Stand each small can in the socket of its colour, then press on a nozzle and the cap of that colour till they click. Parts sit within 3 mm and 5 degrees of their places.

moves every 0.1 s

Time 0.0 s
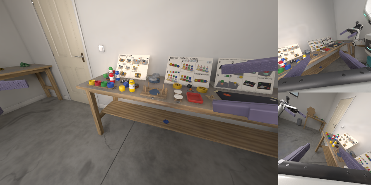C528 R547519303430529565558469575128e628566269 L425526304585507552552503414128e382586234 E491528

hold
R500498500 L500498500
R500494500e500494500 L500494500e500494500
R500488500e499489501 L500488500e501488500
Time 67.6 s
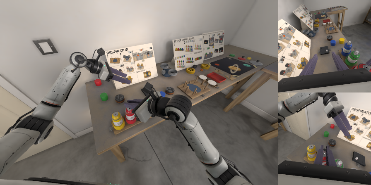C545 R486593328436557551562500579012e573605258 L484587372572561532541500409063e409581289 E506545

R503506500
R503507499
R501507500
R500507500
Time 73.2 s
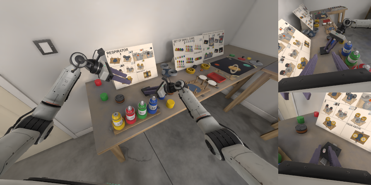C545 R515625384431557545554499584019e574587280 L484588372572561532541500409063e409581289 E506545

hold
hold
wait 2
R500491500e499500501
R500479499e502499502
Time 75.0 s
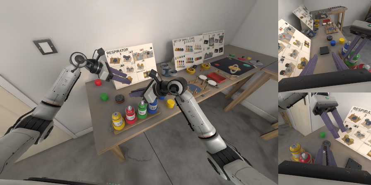C545 R488596346428557540548500587012e575598268 L484587372572561532541500409063e409581289 E506545

R470491458500498500500e488509491
R471492459500497500500e486508492
R471493459
R473494462499498500500
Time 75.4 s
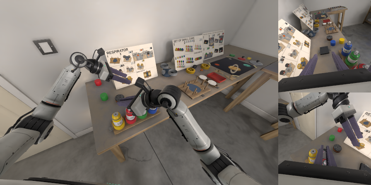C545 R475592327427557538546499589012e569601264 L484587372572561532541500409063e409581289 E506545

R479500472
R487506483
R494505492500499501500
hold
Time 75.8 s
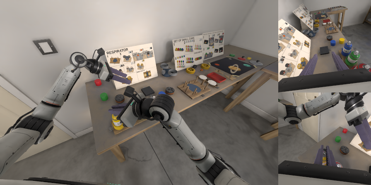C545 R469593318427557537545500589012e566603262 L484587372572561532541500409063e409581289 E506545

hold
hold
hold
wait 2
R502503501
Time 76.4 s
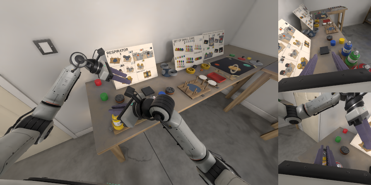C545 R469594318426557536544500590012e566603262 L484587372572561532541500409063e409581289 E506545

R504506501501500499500
R503506501
R501506500
R501508500
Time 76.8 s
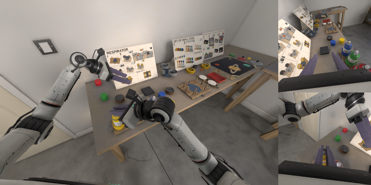C545 R470596319427557537544499590012e568604260 L484587372572561532541500409063e409581289 E506545

R501509500
R500512500
R500515500
R500514500
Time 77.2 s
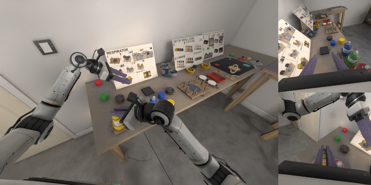C545 R470598319426556538544499590012e569605258 L484587372572561533541500409063e409581289 E506545

R500509501
R500503501
R500497500
R500496500
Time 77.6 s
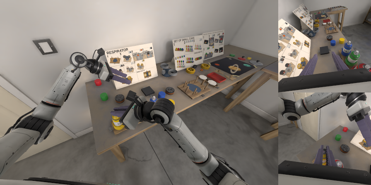C545 R470598319427558537544499590012e569604259 L484587372572561532541500409063e409581289 E506545

R500496500
R500497500
hold
hold
hold
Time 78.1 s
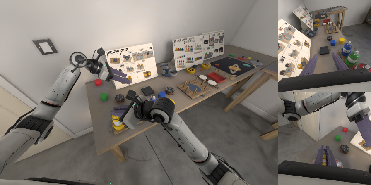C545 R470597319427558537544499590012e568604260 L484587372572561532541500409063e409581289 E506545

R500502500
R500504500500500500520
R500503500
hold
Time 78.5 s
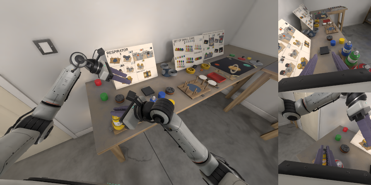C545 R470598319427558537544499590020e569604260 L484587372572561532541500409063e409581289 E506545

hold
hold
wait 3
R505485502500502500500e496498504
R513472505500504500540
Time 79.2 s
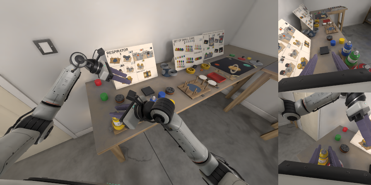C545 R471595319427557538545499589032e568604260 L484587372572561532541500409063e409581289 E506545

R529478510499505500540
R543491515499506500540
R549498516499507499536
R549501516499507499500e527500490
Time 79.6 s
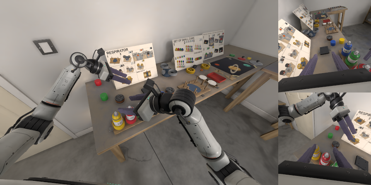C545 R485589324431558543552500585075e576602261 L484587372572561532541500409063e409581289 E506545

R549502517500507500500e526500488
R550502517500507499500e527498488
R550502516499507499500e526496489
R549502517499506499500e525495489
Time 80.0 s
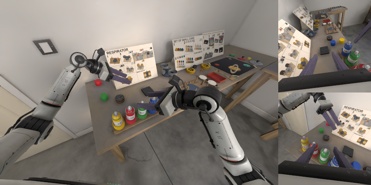C545 R507590331436559549561500579078e588601256 L484587372572561532541500409063e409581289 E506545

R549503517500506499500e523495489
R550502517500507499500e522495489
R550502517499507500500e521494490
R550502517499507500500e519493490
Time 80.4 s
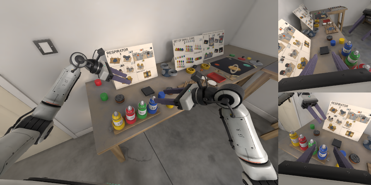C545 R532591340442560555569501572078e598599251 L484587372572561532541500409063e409581289 E506545

R550504517500507499500e517494490
R548507517500508499500e514495490
R541519517500508499500e507500488
R531531516499508499500
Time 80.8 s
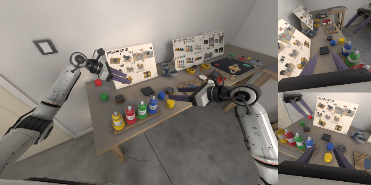C545 R553595347449560561577500564078e604597246 L484587372572561532541500409063e409581289 E506545

R516540514499508499500
R504543510500507499500
R498537506500505499500
R498525504500503500500
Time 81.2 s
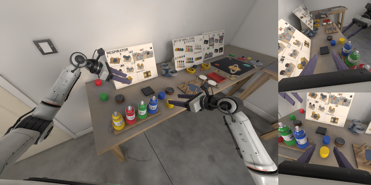C545 R557613352456561565583500556078e601601241 L484587372572561532541500409063e409581289 E506545

R498512502
hold
hold
R500500500
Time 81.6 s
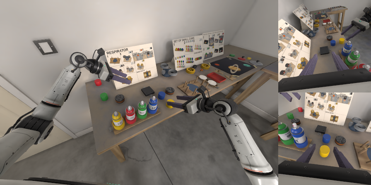C545 R557616353456561566583500555078e600602240 L484587372572561532541500409063e409581289 E506545

hold
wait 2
R498512506500500499500
R496524511e488506502
R495525511
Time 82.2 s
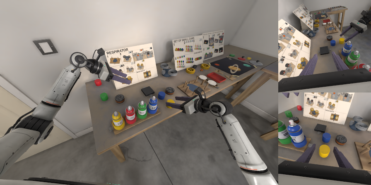C545 R556621355457562566583500555078e597603241 L484587372572561532541500409063e409581289 E506545

R496520508501500500468
R498511505
R499505501
hold
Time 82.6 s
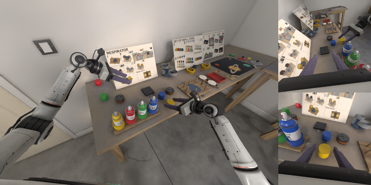C545 R555627358457561566583499555078e595604241 L484587372572561532541500409063e409581289 E506545

hold
hold
R500500500499500500493
hold
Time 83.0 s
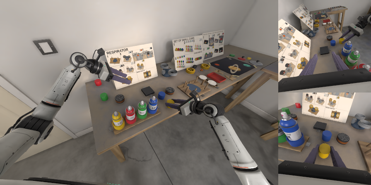C545 R554627357457561566583499555047e595604241 L484587372572561532541500409063e409581289 E506545

hold
hold
R500483500500499500500
R500465500500498500508
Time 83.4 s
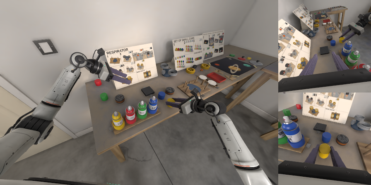C545 R554624358456561566583500556047e596604242 L484587372572561532541500409063e409581289 E506545

R499455499500496500500
R499450499500495500500
R499448499500495500500e509485523
R497449499500496500500e506485525
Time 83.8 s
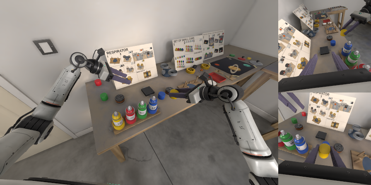C545 R554600357452561563579499561048e600598251 L484587372572561532541500409063e409581289 E506545

R488453495500495500500e504485524
R477458490500494500500e500487522
R465473485500494500500e493495516
R456488481500494501500e487503509
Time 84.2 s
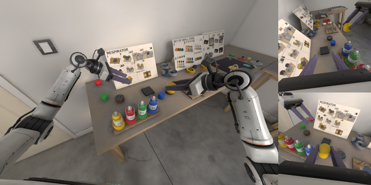C545 R545585353448562559574499567048e600593260 L484587372572561533541500409063e409581289 E506545

R453497479500495501500e484507505
R452501478500495500500e483508504
R451502478500495500500e481508505
R451502479500495501500e479507505
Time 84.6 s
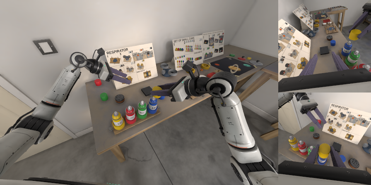C545 R520584342443561555568499573048e592596262 L484587372572561532541500409063e409581289 E506545

R452502479500495501500e478506505
R452502478500495500500e476506506
R452502478500494500500e474505507
R452502479500495500500
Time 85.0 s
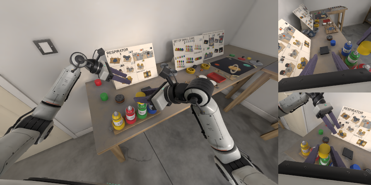C545 R499586332439561550563499578048e582598265 L484587372572561532541500409063e409581289 E506545

R452502479500495500500
R452502478500495500500
R453503478500495501500
R456504480500495501500e472503500
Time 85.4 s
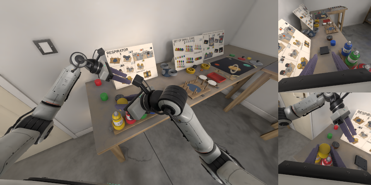C545 R478587323435561545557499582048e569599268 L484587372572561532541500409063e409581289 E506545

R467507485500496500500
R480510491
R492507496500499501500
R498503498
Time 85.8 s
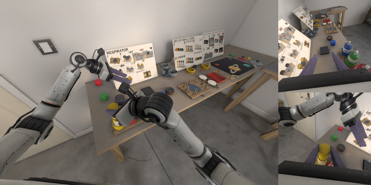C545 R470590319434561544554499584048e563601266 L484587372572561532541500409063e409581289 E506545

hold
hold
hold
R501507501499500499500
R501515501
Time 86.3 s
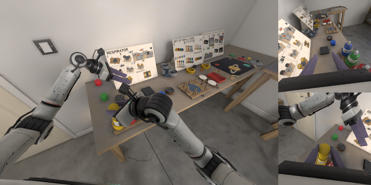C545 R470592319434562543554499584048e564601266 L484587372572561532541500409063e409581289 E506545

R501518500
R501517500
R500514500500500500505
R500510500
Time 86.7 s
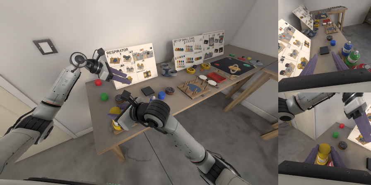C545 R470598319434562543554499584050e567603262 L484587372572561532541500409063e409581289 E506545

R500505500
hold
hold
R500501500499500499490
hold
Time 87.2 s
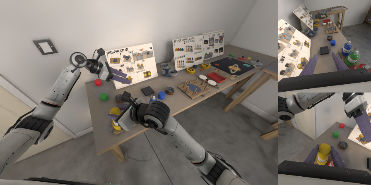C545 R470599319434562543554500584050e567603262 L484587372572561532541500409063e409581289 E506545

R500503500500500500500
R500507500
R500511500
R500514500
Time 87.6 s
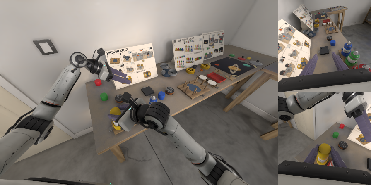C545 R470600320433560544554499584051e567604261 L484587372572561533541500409063e409581289 E506545

R500516500
hold
R501510500
R501501500
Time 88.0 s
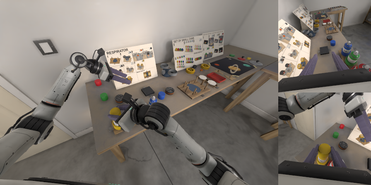C545 R470600320433560544554499584051e568604261 L484587372572561533541500409063e409581289 E506545

R500497500
R500496500
hold
hold
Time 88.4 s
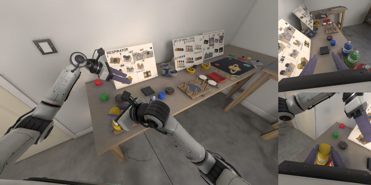C545 R470599319434562543554500584051e567603262 L484587372572561532541500409063e409581289 E506545

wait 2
R501501500
R501504500500500499513
hold
R501501500
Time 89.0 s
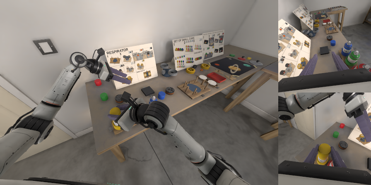C545 R470600319434562543554500584051e567603261 L484587372572561532541500409063e409581289 E506545

R501500500
hold
hold
hold
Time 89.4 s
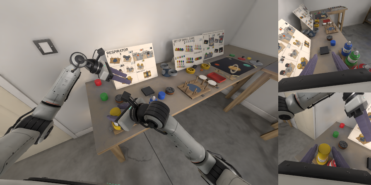C545 R470600319434562543554499584064e567603262 L484587372572561532541500409063e409581289 E506545

hold
hold
R501483500500501500500e491497506
R504467503500502501500
R518469512500505501500
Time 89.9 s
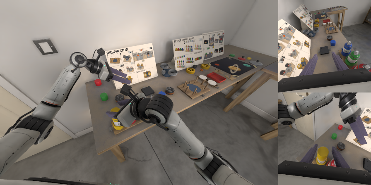C545 R471592320435562544556500583064e565602265 L484587372572561532541500409063e409581289 E506545

R534480522500507500500
R542491526501507500500
R544499528501507501500
R545503528500507501500e525501492
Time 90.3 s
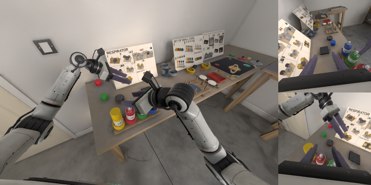C545 R488587331439561551564500577064e573599267 L484587372572561532541500409063e409581289 E506545

R545504528500506500500e523500492
R545504528501506500500
R545504528501507500500
R545504528501507500500
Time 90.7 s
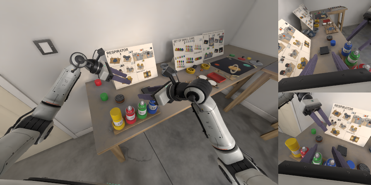C545 R511589345445560558572500569064e584599263 L484587372572561532541500409063e409581289 E506545

R545503528501507500500
R545504528501507501500
R545504528501507501500e513497495
R545505528501508500500
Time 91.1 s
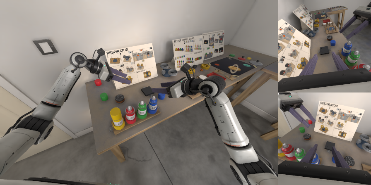C545 R531591357450559564579500561064e592597261 L484587372572561532541500409063e409581289 E506545

R543509528500508500500
R536520527501508501500
R528531524501508500500
R515540518501507500500
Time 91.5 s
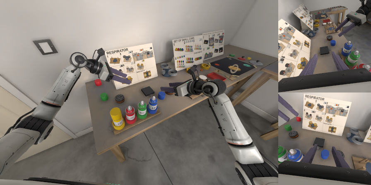C545 R546601369458558570585500552064e595597259 L484587372572561532541500409063e409581289 E506545

R502543513501506500500
R497537508501505500500e485513490
R497525504501504500500
R498513502500502500500
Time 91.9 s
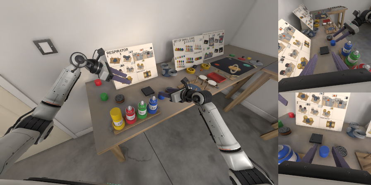C545 R545615372462557573588500547064e590601255 L484587372572561532541500409063e409581289 E506545

hold
hold
hold
hold
R498513506
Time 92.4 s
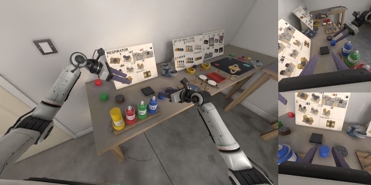C545 R545616372462557573589500546064e589602255 L484587372572561532541500409063e409581289 E506545

R496525512
R495525513
R496519510501500500482
R497511505
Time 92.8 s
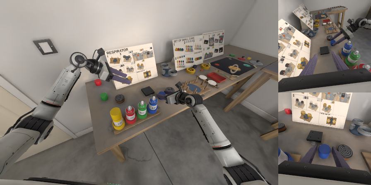C545 R543626377462557573588500547064e586602256 L484587372572561532541500409063e409581289 E506545

R499505501
hold
hold
hold
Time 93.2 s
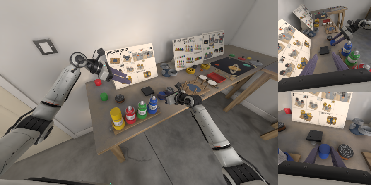C545 R543627378462557573589500546048e586602256 L484587372572561532541500409063e409581289 E506545

hold
hold
R500500500500500500497
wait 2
R500484500
R500468499499499500500
R499458498
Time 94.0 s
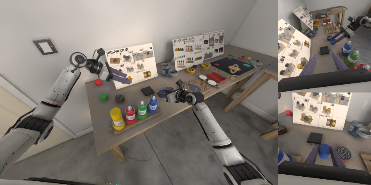C545 R543622377462557573588500547048e587601258 L484587372572561532541500409063e409581289 E506545

R496455495500498500500
R490456487500497500500e502495507
R485461478
R480467472500498500500
